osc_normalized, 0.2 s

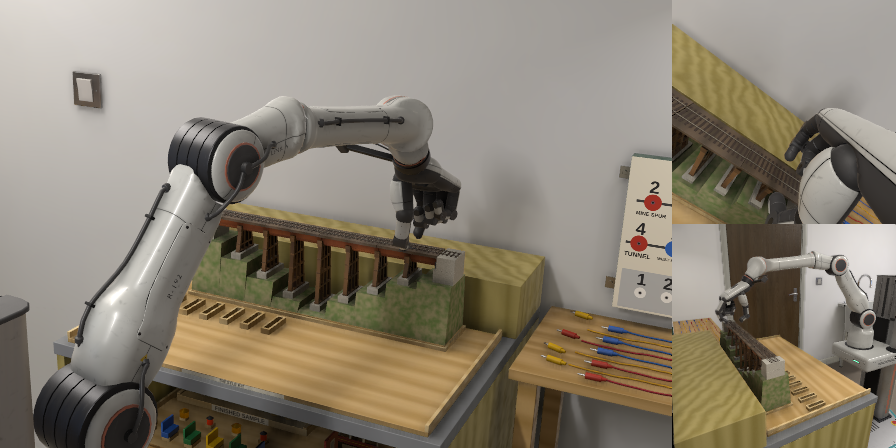R 808 -101 1048, 4 0 -100, 100 4 4, 33, tips 22 29 160, 23 104 162, 9 62 104, -14 57 93, -30 54 82. Base. Camera -714 -717 1597, 85 43 -30, 46 -89 3

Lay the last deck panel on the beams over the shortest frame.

[-0.155, -0.014, 0.176, 0.005, 0.023, 0.000, 0.51, 0.000, 0.000, 0.000, 0.000, 0.000, 0.000, 0.000, 0.000, 0.000, 0.000, 0.000, 0.000, -0.001, 0.003, 0.006, 0.000, 0.000, 0.000]
